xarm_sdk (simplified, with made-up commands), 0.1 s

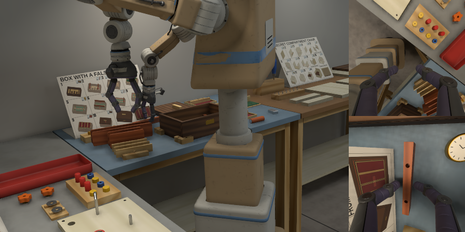R 501 -386 851, 19 -15 -97, -77 59 -24, 26, tips 0 -22 146, 0 21 146. L 290 239 1075, 0 0 -100, 100 3 0, 34, tips 0 26 146, 0 -25 147. Base. Camera -277 1333 1381, 34 -90 -27, -94 -33 -7
right.set_servo_cartesian([500.7, -386.1, 851.3, -166.1, -0.4, -127.7])
right.set_gripper_position(175)
right.move_thumb(0.0, -21.6, 145.6)
right.move_index(0.0, 20.9, 146.3)
left.set_servo_cartesian([289.7, 239.0, 1074.7, 179.9, -0.2, 91.8])
left.set_gripper_position(230)
left.move_thumb(0.0, 25.8, 146.5)
left.move_index(0.0, -24.9, 146.8)
base.move(0.0, 0.0, 0.0)

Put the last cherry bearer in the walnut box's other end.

right.set_servo_cartesian([501.6, -386.1, 845.4, -165.9, -0.3, -127.7])
right.set_gripper_position(174)
right.move_thumb(0.0, -21.2, 145.6)
right.move_index(0.0, 20.8, 146.6)
left.set_servo_cartesian([289.5, 238.9, 1074.7, 179.9, -0.2, 91.8])
left.set_gripper_position(229)
left.move_index(0.0, -25.0, 147.0)
base.move(0.2, 0.2, 0.0)
